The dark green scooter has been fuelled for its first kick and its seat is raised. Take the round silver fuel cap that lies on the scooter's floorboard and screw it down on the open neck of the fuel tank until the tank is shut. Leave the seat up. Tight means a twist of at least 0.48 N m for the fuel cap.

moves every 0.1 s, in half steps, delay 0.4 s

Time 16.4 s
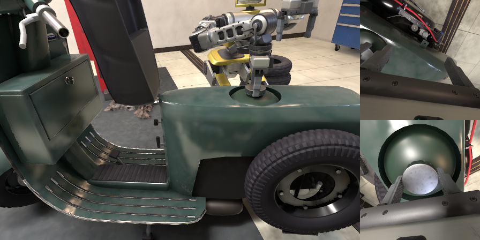C531 R561580428500600501516499599067e519545483 L603545465500600500597500523110e649502519

R500508500498548501500
R500514500498572501500
R499520498498588501500
R499522498498596501500
R499526498499598503500
R499526496501598502500
R499528496501598502500
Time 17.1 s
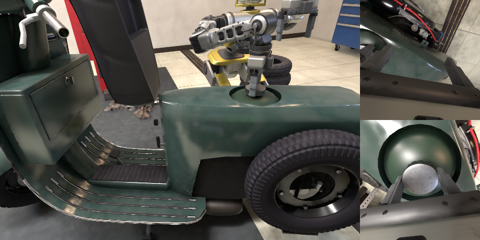C531 R561580428500600501544499590067e519546483 L603545465500600500597500523110e649502519

R497528497501598502500
R497528497501598502500
R497528497503598501500
R494528496503598501500
R494530496503600501500
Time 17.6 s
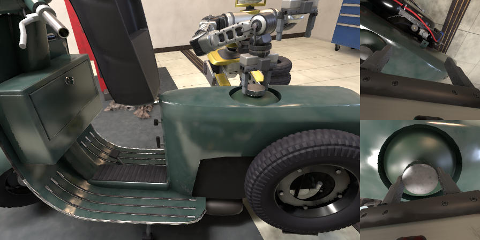C531 R561580428501600500597499523067e519549483 L603545465500600500597500523110e649502519

R494528496503600501500
R492528496503598501500
R493530498503596501500
R493530498503588501500
R491530499503578501500
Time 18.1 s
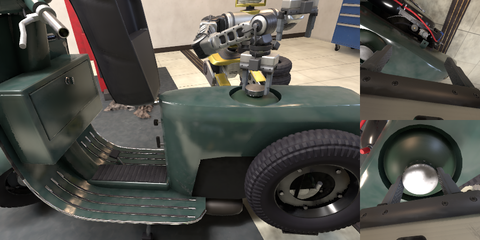C531 R561581428501600500573499432067e521551482 L603545465500600500597500523110e649502519

R491530499503568501500
R491528499503560503500
R492530501503544503500
R492528501501528504500
R494526500501520502500
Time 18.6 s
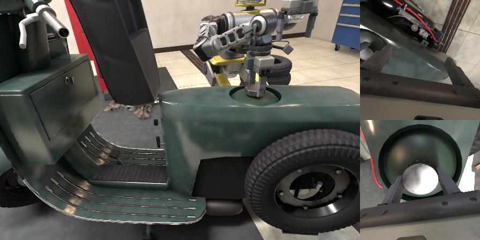C531 R562581428501600499506499400067e523554482 L603545465500600500597500523110e649502519

R494526500503518501500
R499502498500500500500
hold
hold
hold
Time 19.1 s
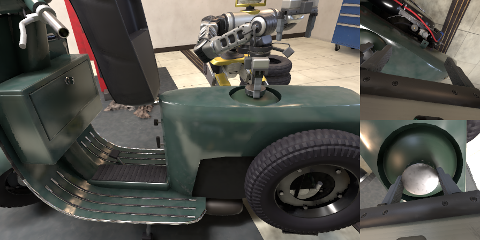C531 R561581428501600499481499402067e523555483 L603545465500600500597500523110e649502519

hold
R500502500500496500521
hold
hold
hold
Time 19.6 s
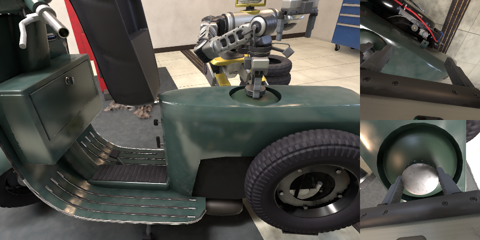C531 R561581428501600500481500402067e523555483 L603545465500600500597500523110e649502519

R500498500500500500507
R500482500e500482496
R500458500500500500509e497464497
R500434504e489440498
R498418511500500500504e485424499 Le500500500
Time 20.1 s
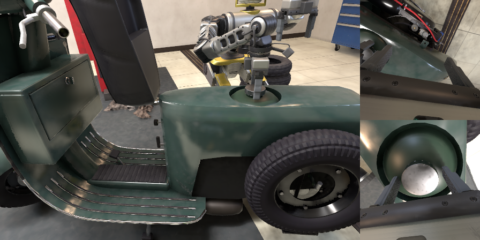C531 R561582428501600500482500402088e523555483 L603545465500600500597500523110e649502519

R495420525e472424506
R492434541e458438513
R489452545e460456513
R489466540e466472513
R495482525e481486507
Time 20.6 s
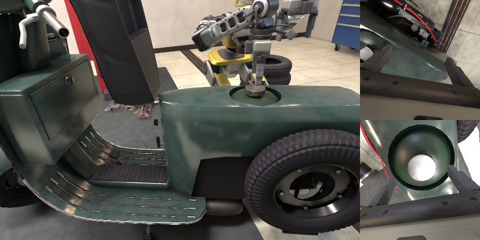C531 R561566429501600499482500402108e522543482 L603545465500600500597500523110e649502519

Re494494502
hold
hold
hold
hold
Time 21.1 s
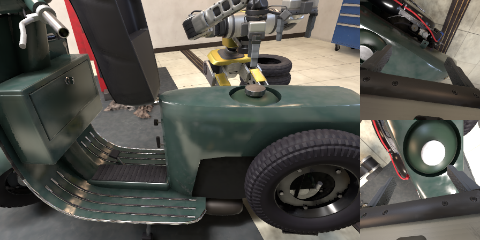C531 R559557439501600500482500402108e513533485 L603545465500600500597500523110e649502519

hold
hold
hold
hold
hold
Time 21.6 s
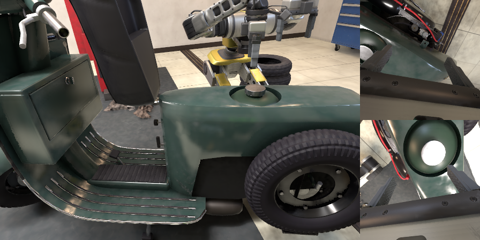C531 R559557439501600500482500402108e513533485 L603545465500600500597500523110e649502519

hold
hold
hold
hold
hold
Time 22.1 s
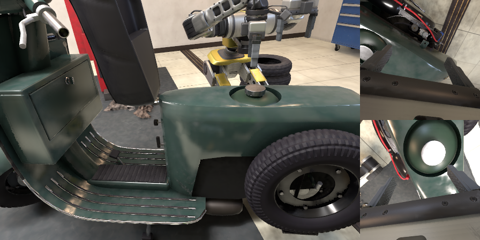C531 R559557439501600500482500402108e513533485 L603545465500600500597500523110e649502519

done
